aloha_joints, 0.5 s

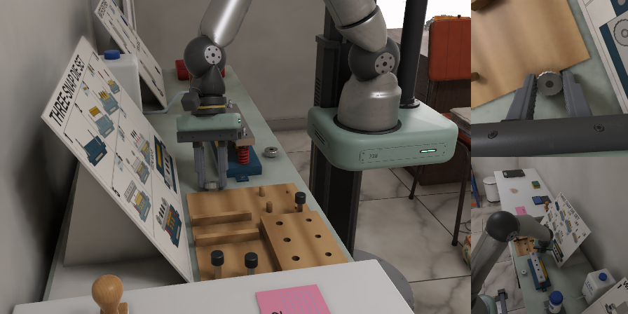R joints 88 29 28 114 10 30 -52, 314 -423 -7, 35 -2 -93, -32 -94 -10, 28. Torso joints 406. Camera 1103 -512 421, -89 15 -43, 17 98 -1
[1.531, 0.502, 0.486, 1.985, 0.176, 0.531, -0.912, 0.26, 0.406]

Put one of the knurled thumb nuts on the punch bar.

[1.528, 0.414, 0.505, 1.909, 0.101, 0.738, -0.891, 0.17, 0.406]
